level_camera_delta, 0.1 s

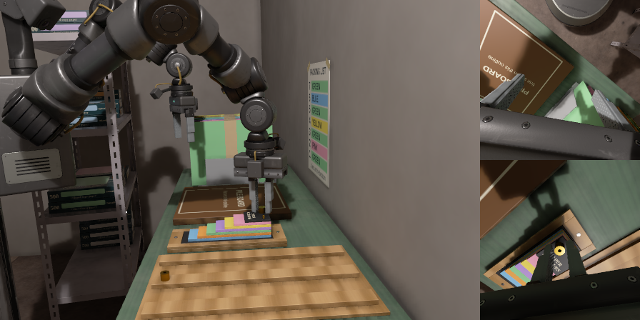R 38 279 835, 0 100 0, 93 0 -36, 21. L -176 157 1172, 0 100 0, -45 0 89, 110. Base. Camera 349, -1 20 98, 100 4 0

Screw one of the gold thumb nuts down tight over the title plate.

R500499500500447500500 L500500500 B500500500
